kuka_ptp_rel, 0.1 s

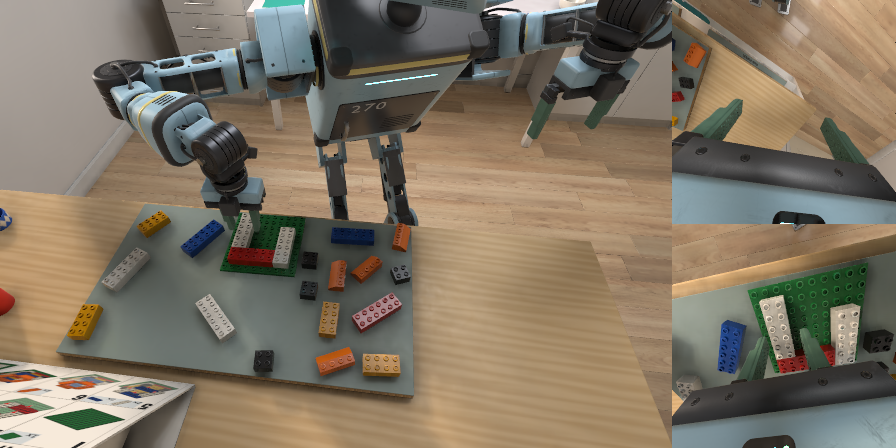R joints 80 91 -46 132 92 -91 60, 353 -403 69, 0 0 -100, 31 95 0, 44. L joints 150 44 -86 106 117 -106 66, 447 206 280, 0 0 -100, 0 100 0, 110. Torso joints 334. Base. Camera 889 -331 683, -61 15 -77, 24 97 0

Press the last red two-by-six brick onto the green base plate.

R: PTP_REL {A1 1.63, A2 -5.18, A3 0.87, A4 -1.47, A5 -0.90, A6 -4.11, A7 -3.86}
L: PTP_REL {A1 0.06, A2 0.08, A3 0.04, A4 0.15, A5 0.06, A6 0.00, A7 0.09}
